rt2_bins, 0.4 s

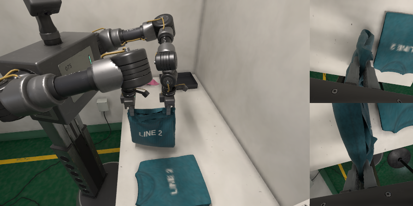R 311 58 315, -1 2 -100, 26 -97 -2, 10. L 497 103 314, 0 2 -100, 26 -96 -2, 9. Base. Camera 582 -537 875, -19 77 -61, 98 22 -3

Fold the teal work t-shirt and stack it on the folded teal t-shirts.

0 144 125 149 121 125 151 242 134 138 150 120 123 149 242 128 128 128
